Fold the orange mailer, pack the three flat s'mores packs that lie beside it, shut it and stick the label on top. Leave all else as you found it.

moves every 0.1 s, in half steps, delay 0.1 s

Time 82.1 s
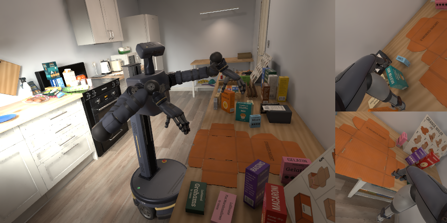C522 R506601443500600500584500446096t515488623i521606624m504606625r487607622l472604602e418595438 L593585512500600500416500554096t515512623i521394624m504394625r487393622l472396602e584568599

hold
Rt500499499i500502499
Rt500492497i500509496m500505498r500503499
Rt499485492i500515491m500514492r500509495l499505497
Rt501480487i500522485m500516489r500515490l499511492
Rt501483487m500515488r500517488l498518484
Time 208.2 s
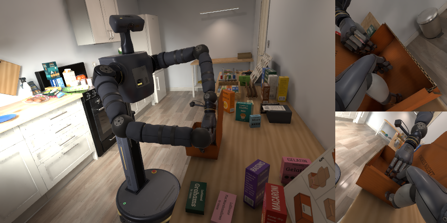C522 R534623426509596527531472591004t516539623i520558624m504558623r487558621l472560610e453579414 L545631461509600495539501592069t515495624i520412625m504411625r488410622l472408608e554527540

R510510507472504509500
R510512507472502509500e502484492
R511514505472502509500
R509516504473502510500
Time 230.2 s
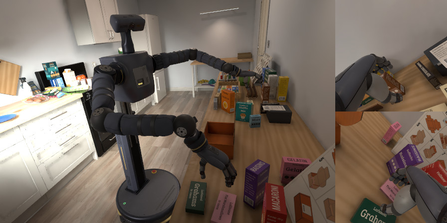C522 R534615371493600500597506476065t515507624i521587625m504587625r487587621l473588609e439565403 L645594555540591496411540521071t515496625i521410626m504410625r487409622l473408608e550536618

R509506460497522497500 L480538506490508537500
R511506457498522495500t500496500i500504500m500504500r500504500l500505499 L476532504489508534500t500503500i500497500m500498500r500498500l500499499
R514508456498520495500 L473528501487508534500
R514508460498518495500t500497500i500503500m500503500r501503500l500503499 L474522499488508532500m500498500r500498500l499497499
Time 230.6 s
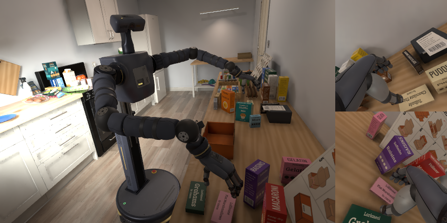C522 R537617363496600500592503461072t515504624i521591625m504591625r487591621l472593608e442565404 L639602556515598487404517524076t515499625i521408626m504408625r487407622l473408608e550534618

R511506467497514497500 L478516499488508525500
R506504477497510497500 L486508498492506518500
L494502499496502509500
L496500498
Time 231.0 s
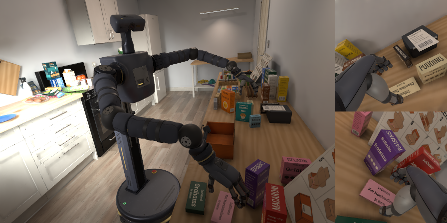C522 R539618356499600499588500453076t515502624i521592626m504593625r488593621l473592608e447565405 L635604555497598479404503528078t515500625i521407626m503406625r487406622l472405607e551534618

L497500501
R500500500
hold
L500504500m501501500r500501500
